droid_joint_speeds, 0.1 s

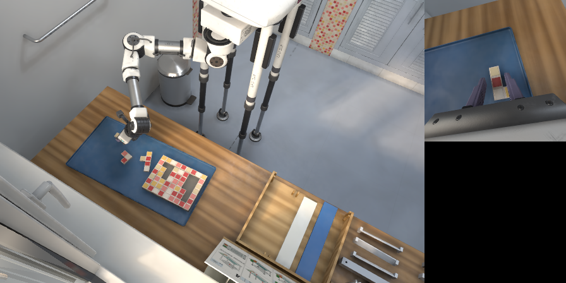R joints 58 96 -106 110 -117 99 133, 727 -172 31, 11 -60 -80, -98 -17 0, 40. Torso joints 565. Base. Camera 1126 572 1263, -44 -28 -85, -60 80 5

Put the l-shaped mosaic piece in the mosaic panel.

[-0.02, -0.01, -0.01, -0.01, -0.01, 0.00, 0.02, 0.63, 0.000, 0.000, 0.000, 0.00]
